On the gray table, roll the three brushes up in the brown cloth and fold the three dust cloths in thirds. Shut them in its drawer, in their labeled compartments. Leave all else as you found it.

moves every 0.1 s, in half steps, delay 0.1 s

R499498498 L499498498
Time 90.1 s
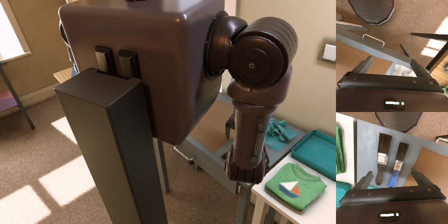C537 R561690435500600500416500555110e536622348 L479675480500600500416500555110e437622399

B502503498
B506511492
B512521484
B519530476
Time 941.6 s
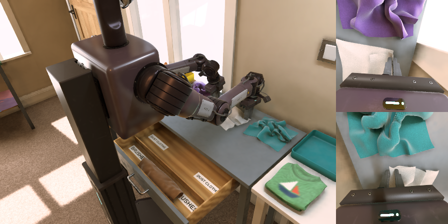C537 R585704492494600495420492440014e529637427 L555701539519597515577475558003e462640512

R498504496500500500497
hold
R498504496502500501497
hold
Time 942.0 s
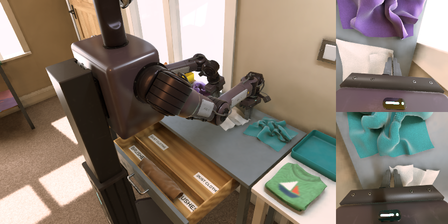C537 R585704492494600495420492440003e529637427 L555701539519597515577475558003e462640512

R495504496500500500497
hold
hold
R496502495
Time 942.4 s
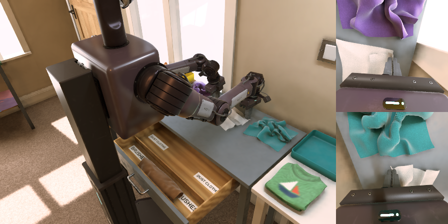C537 R585704492493600495420492440002e529637427 L555701539519597515577476558003e462640512

hold
R496504495500500500508
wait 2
R496502495499500502508
hold
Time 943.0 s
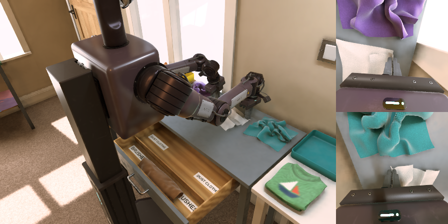C537 R585704492494600495420492440002e529637426 L555701539519597515577475558003e462640512

R497504498
hold
hold
hold
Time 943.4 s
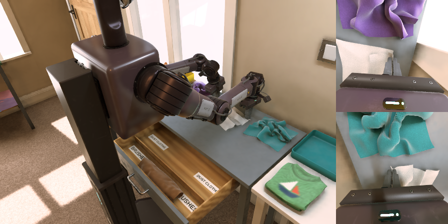C537 R585704492493600495420491440002e529637427 L555701539519597515577476558003e462640512

hold
hold
hold
R496504495500500500505
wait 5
R500482497506500492500 L495482496498500503500
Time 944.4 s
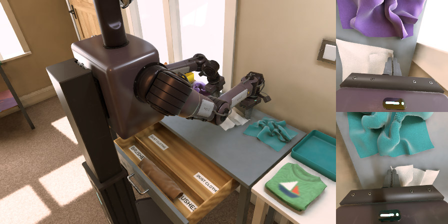C537 R585704492493600495420491440002e529637427 L555701539519597515577475558003e462640512

R501460496512500484500 L492466491495500506500
R496452489513500482500 L487458485499500502500
R489454482513500482500 L481460478502500497500
R486456479513500482500 L477460477505500494500
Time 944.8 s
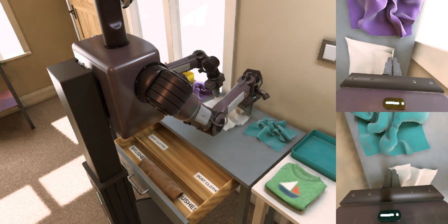C537 R585696491504600503420505440002e524645421 L553694538518597514578477559003e464640510

R486456479512500484500 L479460479505500494500e490530470
R487458480512500484500 L480462480505500494500e493532460
R489460479513500482500 L479464479506500492500e490530454
R483462472515500481500 L475464473508500489500e474534455
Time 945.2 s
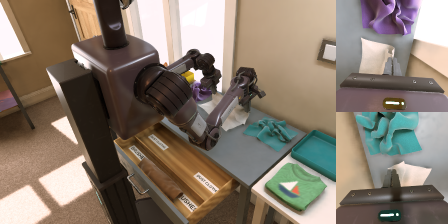C537 R582687487517598513422521441002e518653412 L549686533524595517576470558003e461647502

R477464465516500479500 L471464465512500487500e456538462
R473466462516500479500 L469464461514498485500
R475466461516500479500 L469464461515500484500
R476466462516502479500 L469466464513500482500
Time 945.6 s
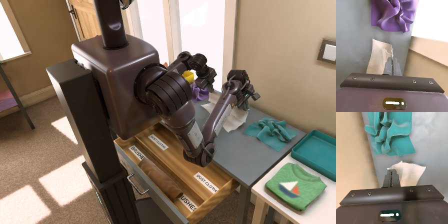C537 R576678479534591526428542445002e510661394 L542677525536589527571455554003e449657492

R475468461516502479500 L469468464512500484500
R470478457512500481500 L467478457511500486500
R466488449509500484500 L464488452510500487500
R464494445510500487500 L462492448508500489500
